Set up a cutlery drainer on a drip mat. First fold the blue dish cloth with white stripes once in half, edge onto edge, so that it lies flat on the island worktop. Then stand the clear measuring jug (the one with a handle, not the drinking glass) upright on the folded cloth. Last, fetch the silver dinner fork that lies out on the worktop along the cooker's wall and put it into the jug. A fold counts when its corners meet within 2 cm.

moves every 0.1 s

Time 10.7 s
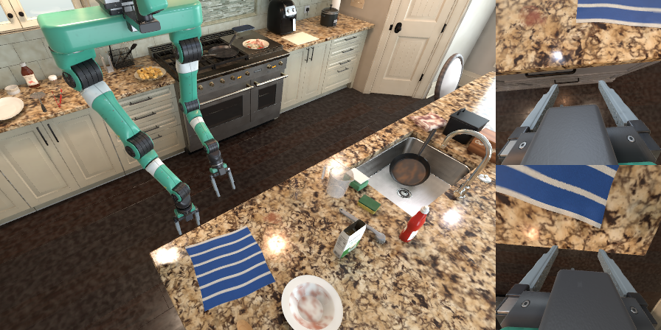C543 R435775437500600500418500443080e398671460 L475774491527588460417500444080e430685557

R500500500500500500496 L500500500500500500495
R498500492497500500500 L508497500501500497500
R496500480491500501488 L520493500502499492486
R493499461483499501500 L538485499503498485500
R492495444476498500491 L554476497503497478493
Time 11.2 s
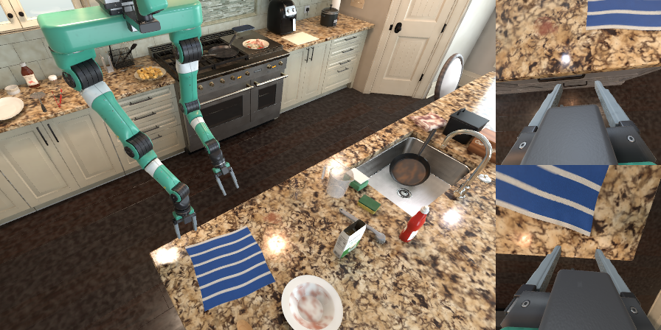C543 R433775428499599487418492443061e397671460 L484771491538585463419511443059e430685556

R492489433471497498500 L562465494502497473500
R496482430468496497500 L563457490501497470500
R503474432467494495500 L559450485499499470500
R510467436467491493500 L554445479497501471500
R516461443468489491500 L547441474495503472500
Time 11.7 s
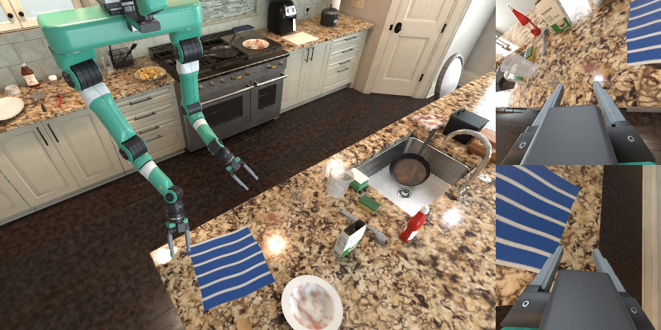C543 R434765398509581442422470445059e391675462 L510750485571560463432544441058e433686552

R523455451469486490487 L539439470493505472487
R529452462471483489500 L530437465493509473500
R534449472474480489478 L522437460493512475479
R537450485477477489500 L513438455493515477500
R540451495479474490500 L504440450494518478500
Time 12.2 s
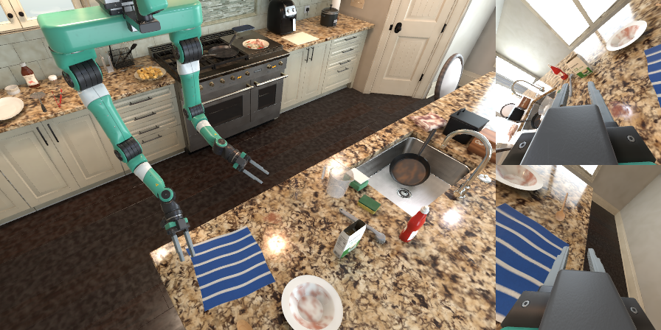C543 R448743383541548423433459439037e384679464 L522722467580524445444562445037e436687547

R540457508482471493500 L492446446497523480500
R539462519485469496500 L482453442500527482500
R532471525490471499500 L477466447503528486500
R523481527494474501500 L475482457506525491500
R515490527496478504500 L475494466509522495500
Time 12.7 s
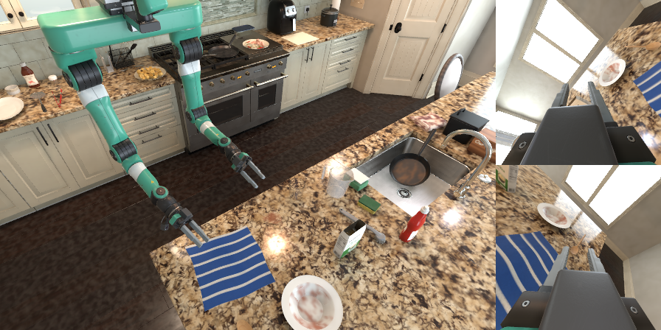C543 R463730392574533441462449423037e378682466 L513706444556510418442576470037e441687541

R511494528498479506500 L474502471511520497500
R506499534499476510500 L470513474517522500500
R500505540501472515500 L464524478522525502500
R488513544503472519500 L463536489528525505500
R476517541505475522500 L464542503531523508500
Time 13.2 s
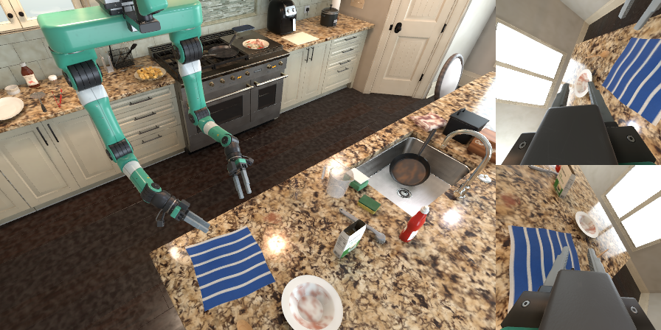C543 R463732409582550473505446416037e373684469 L498715434524539411438576516037e444687537

R464519538507478525500 L467545517533520510500
R456518534509481526500 L468543529534518512500
R448514532510484527500 L468538540534516513500
R442509531511486527500 L468532549534515514500
R438503530512488527500 L468524557535513515500
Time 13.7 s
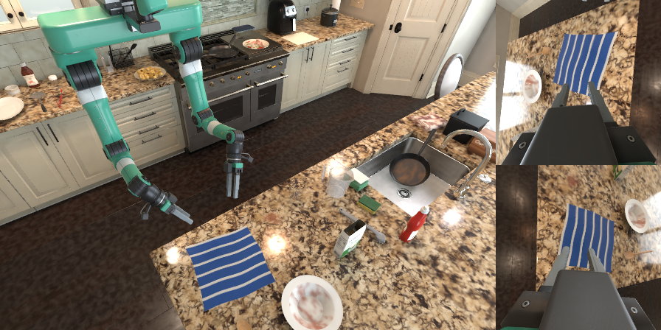C543 R441738424558581502545470416037e369685471 L484733450492580441437542565037e449686532

R437498529513490527500 L470516560534512515500
R445494526511493523500 L474508554530510514500
R456493520509495517500 L481502543523507511500
R475495512506497510500 L489499526514504507500
R489498505
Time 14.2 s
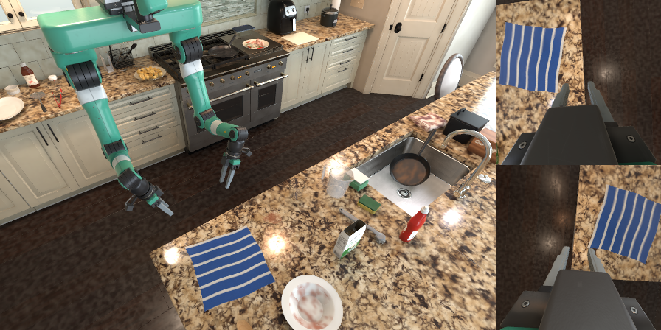C543 R420736433532593518557496418037e367685471 L475736470472593475441504581037e452685529

hold
L499500500500501500500
R501500501500499500500
hold
B501501499
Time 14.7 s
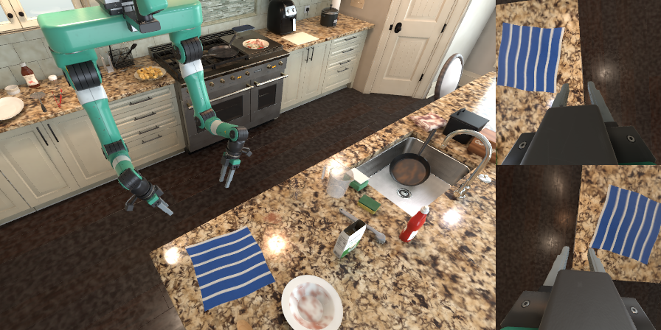C543 R420736434532593519558497419037e368685471 L475736470472593476442504581037e453685529

B506506492
B516517480
B527528467
B536535457
B540538453
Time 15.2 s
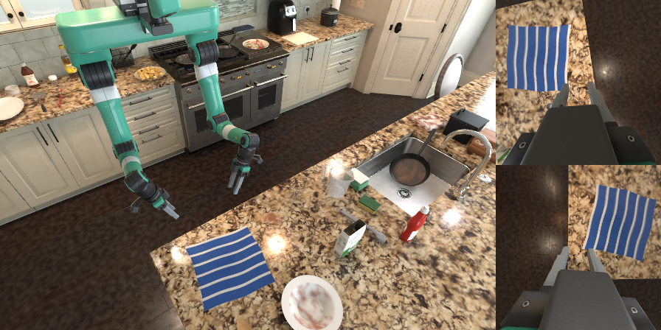C543 R429736428534593515549496413037e378685471 L487736459470593479451504587037e468685521

B538537454
R500500500 B531531461
R499500500 B522522472
B511510487
hold
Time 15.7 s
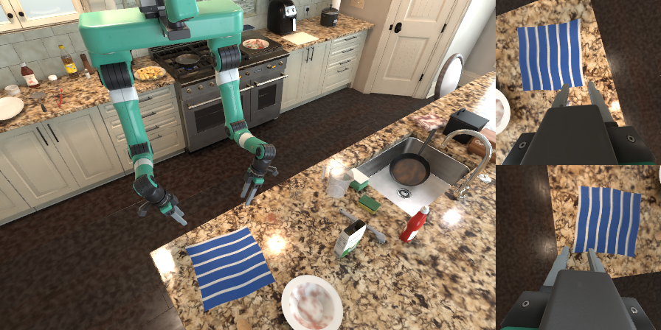C543 R437736421535593512539497408037e393685469 L498735446468593483461504592037e489685508

hold
hold
hold
hold
R500501500 L500501500
R500505500e500505500 L500505500e500505500
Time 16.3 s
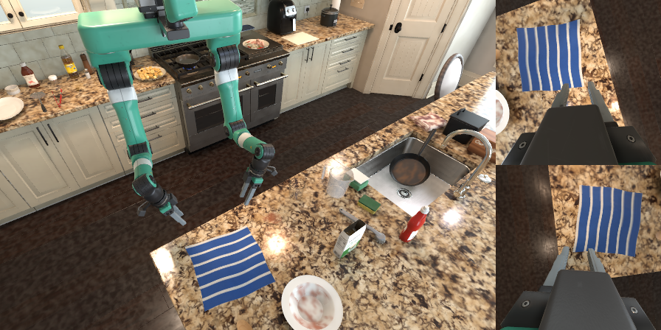C543 R437736422535593512540497408037e393685469 L498736446468593482460504592037e488685508

R500511500e500511500 L500511500e500511500
R500517500e500518500 L500517500e500518500
R500523500e500522500 L500523500e500522500
R500529500e500524501 L500529500e500524500
R500530500e500525501 L500530500e500525501
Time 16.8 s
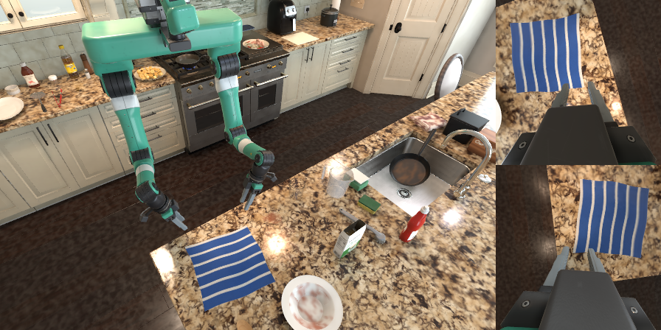C543 R437746422535593512540497408037e393693469 L498746446467593482460503592037e488693508

R500527500e500525500 L500527500e500525500
R500524500e500525500 L500524500e500525500
R500524500e500525500 L500524500e500525500
R500525500e500525500 L500525500e500525500
R500525500e500525500 L500525500e500525500
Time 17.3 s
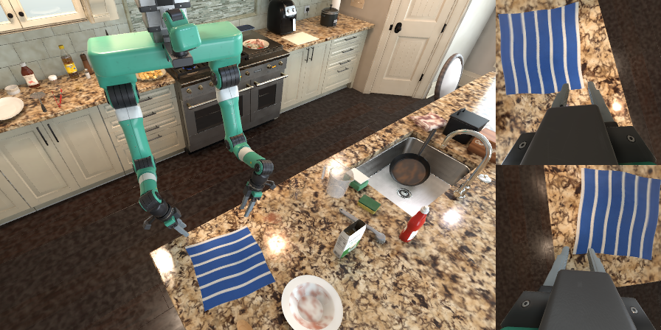C543 R437758422535593512540497408037e393704469 L498758446468593482460504592037e488704508

R500524500e500525500 L500524500e500525500
R500524500e500525500 L500524500e500525500
R500525500e500525500 L500525500e500525500
R500525500e500525500 L500525500e500525500
R500525500e500525500 L500525500e500525500
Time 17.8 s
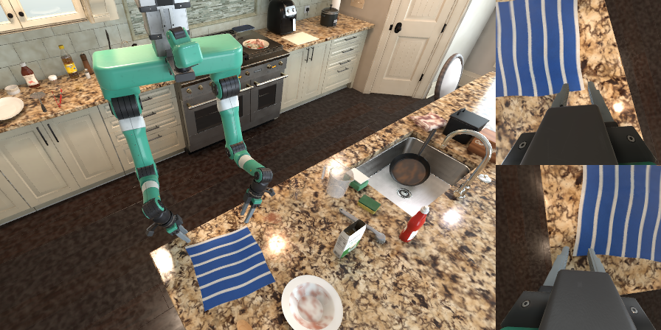C543 R437769422535593512540497408037e393716469 L498769446468593482460504592037e488716508

R500524500e500525500 L500524500e500525500
R500523500e500525500 L500523500e500525500
R500519500e500525499 L500519500e500525499
R500513500e500519499 L500513500e501519499
hold
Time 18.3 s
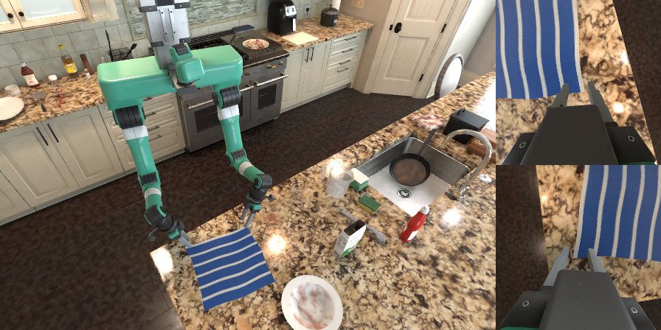C543 R437778422535593512540497408037e393727469 L498778446468593482460504592037e488727508

R500502500 L500502500
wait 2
R500501500 L500501500
hold
R500503500500500500493 L500503500500500500493
R499514500 L499514501
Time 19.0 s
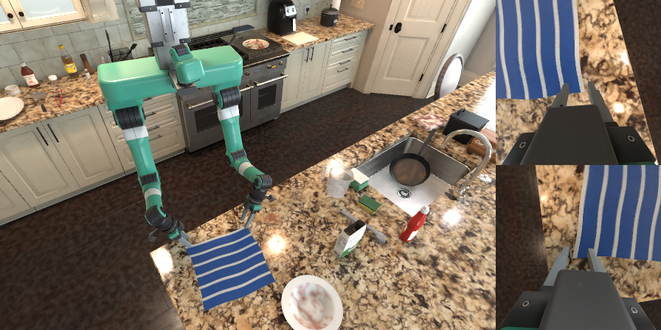C543 R437778422535593512540497408037e393727469 L498778446468593482460504592037e488727508

R498525501500500500492 L498525503500500500492
R498527501 L497527503
R499521501 L499521502
R500511500 L500512501
L500505500
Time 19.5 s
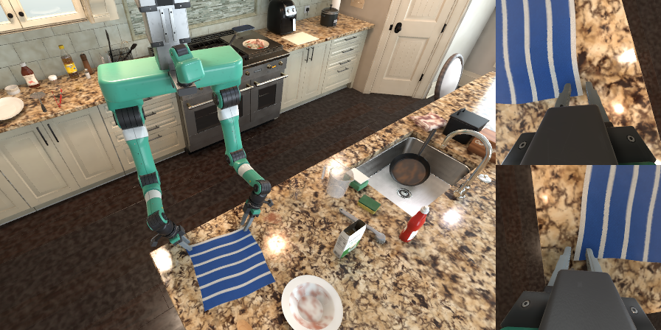C543 R436788422535593512540497408029e393728470 L497788447467593483460503592029e487728509

R500501500
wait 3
R500501500 L500501500
R500502500 L500502500
R500503500 L500503500
R500504500 L500504500
hold
R500503500500500500496 L500503500500500500496
